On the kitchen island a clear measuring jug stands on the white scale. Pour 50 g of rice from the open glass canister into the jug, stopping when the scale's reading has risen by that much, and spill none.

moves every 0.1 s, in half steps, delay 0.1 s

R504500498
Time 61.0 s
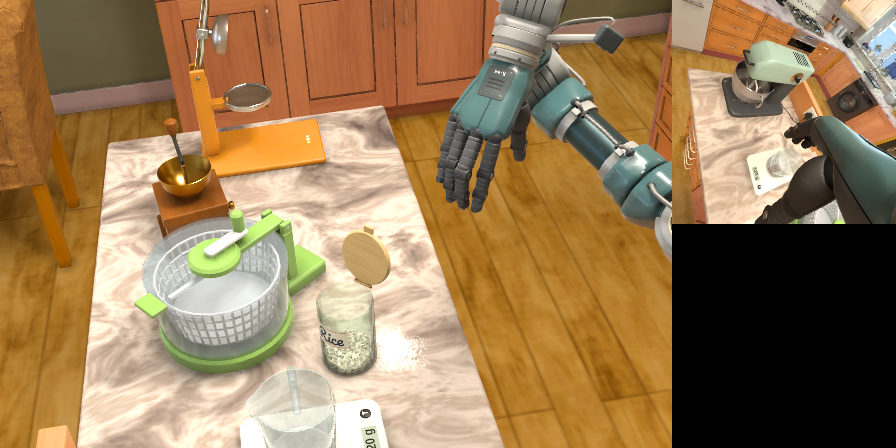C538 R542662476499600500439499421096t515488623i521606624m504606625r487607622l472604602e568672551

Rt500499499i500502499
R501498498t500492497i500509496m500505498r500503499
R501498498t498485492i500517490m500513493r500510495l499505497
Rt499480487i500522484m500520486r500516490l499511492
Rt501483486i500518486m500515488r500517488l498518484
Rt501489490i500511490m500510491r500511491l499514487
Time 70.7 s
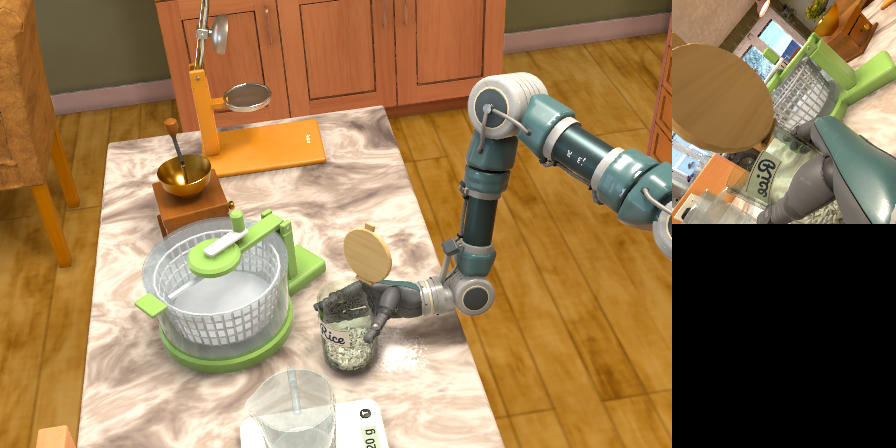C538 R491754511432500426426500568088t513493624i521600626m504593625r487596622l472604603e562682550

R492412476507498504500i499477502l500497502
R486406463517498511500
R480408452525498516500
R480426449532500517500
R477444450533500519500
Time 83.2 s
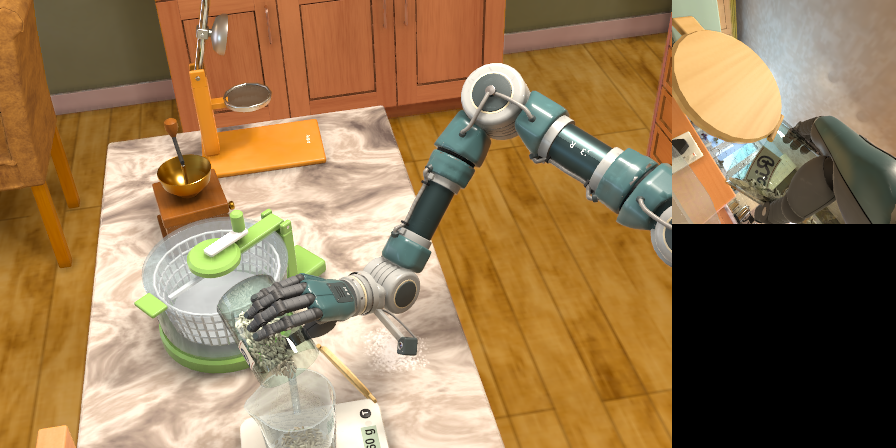C538 R465722471410526465495414449082t519498625i520597625m504594625r487596622l472599605e556678544

R499502509485500490500
R497502508
hold
hold
hold
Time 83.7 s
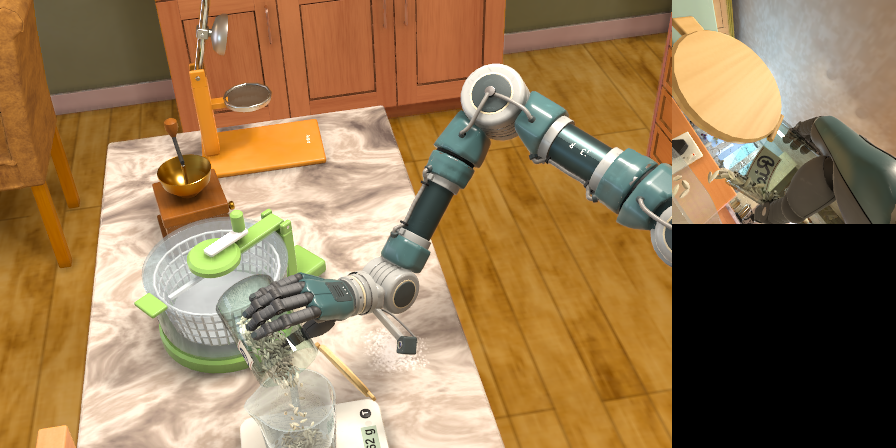C538 R465722471411526464493412453082t519498625i520597625m504594625r487596622l472599605e556678544

hold
hold
hold
hold
hold
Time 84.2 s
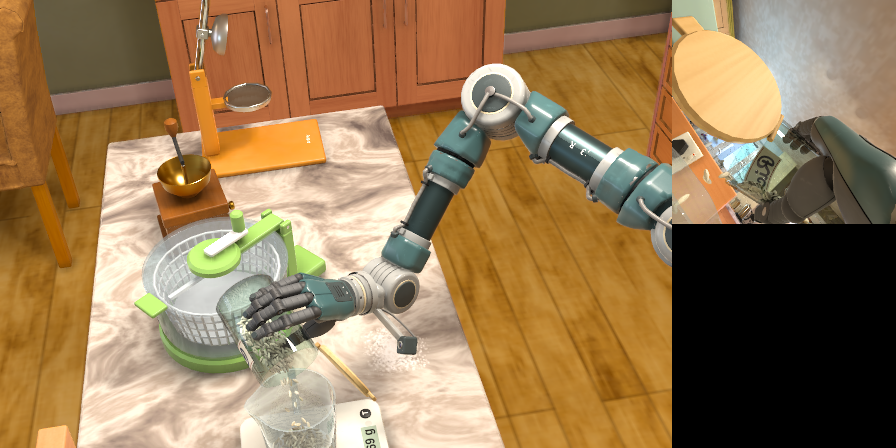C538 R465722471411527464493412453082t519498625i520597625m504594625r487596622l472599605e556678544

hold
hold
hold
hold
hold
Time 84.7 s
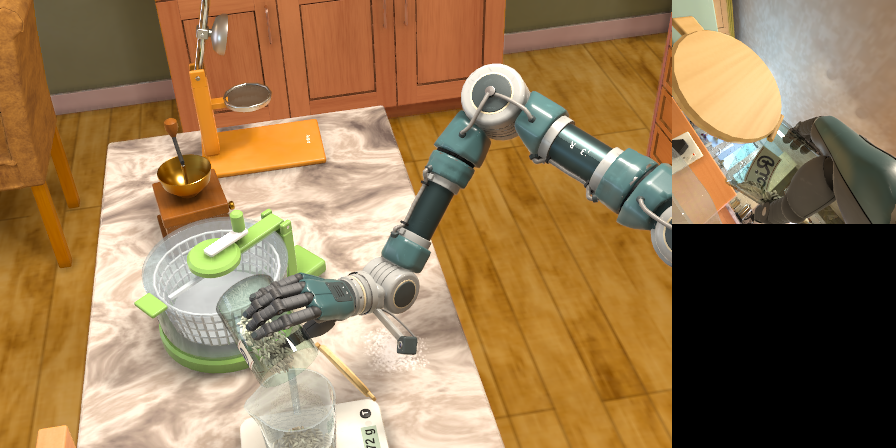C538 R465722471411527464493412453082t519498625i520597625m504594625r487596622l472599605e556678544

hold
hold
R500502507486500491500
R497506512475500484500
R495508516467500481500
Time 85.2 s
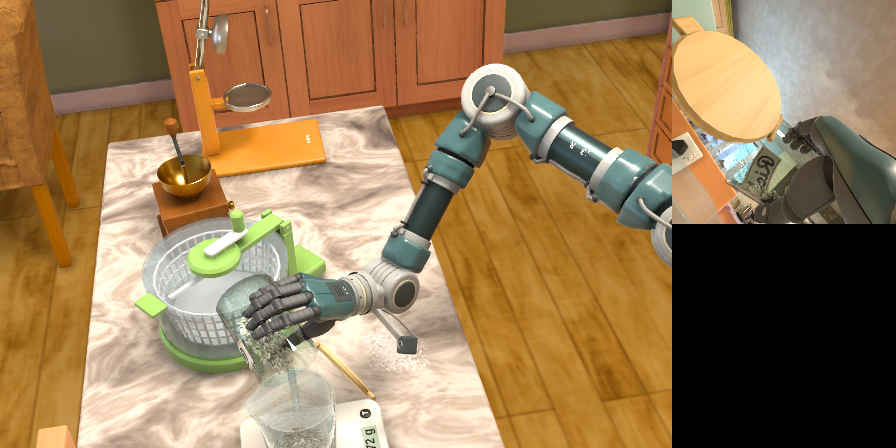C538 R465722471411527464493412454082t519498625i520597625m504594625r487596622l472599605e556678544

R493508515467500481500
R493506515466500479500
R495502516466502479500
R496500514468502480500
R497498512468500480500
